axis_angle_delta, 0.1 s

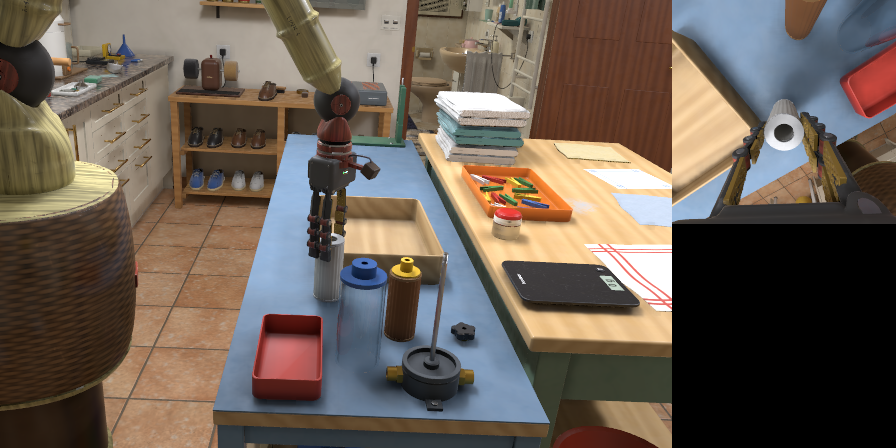R 563 -53 117, 0 0 -100, -74 -67 0, 53. Base. Camera 241 -1096 597, 28 88 -37, 96 -28 5

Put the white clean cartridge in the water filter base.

position: 0.3 -0.7 2.8; gripper: 4.4
